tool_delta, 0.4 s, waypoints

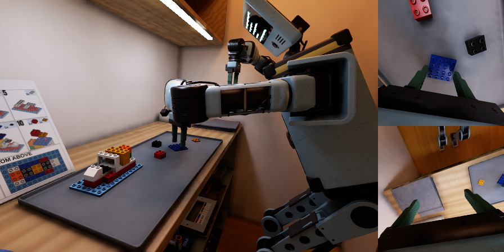R 243 0 1102, 1 100 0, -46 0 -89, 110. L -30 251 803, 0 100 -1, -54 1 84, 62. Camera 1125, 1 22 98, 100 -6 0

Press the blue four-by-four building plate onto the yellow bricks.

R500500500 L500500508500500499500
